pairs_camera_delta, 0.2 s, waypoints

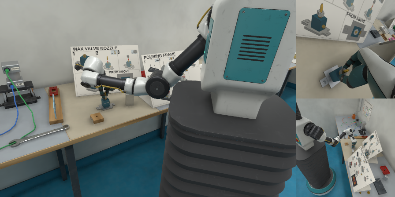R -231 -18 1042, -6 88 47, 36 -42 83, 5, tips 15 32 124, 15 61 125, 7 45 62, -10 43 56, -22 42 51. Base. Camera 1382, 5 -88 -47

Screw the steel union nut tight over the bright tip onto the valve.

position x=+0 y=+0 z=+0 rotation rx=+0.4 ry=-4.9 rz=-3.5 grip=-5 thumb thumb_x=+0 thumb_y=+5 thumb_z=-1 index index_x=+0 index_y=-5 index_z=-1 middle middle_x=+0 middle_y=-1 middle_z=+1 ring ring_x=+0 ring_y=+0 ring_z=+0 little little_x=+0 little_y=+0 little_z=+0 | base forward=+0 left=+0 turn_left=+0.0
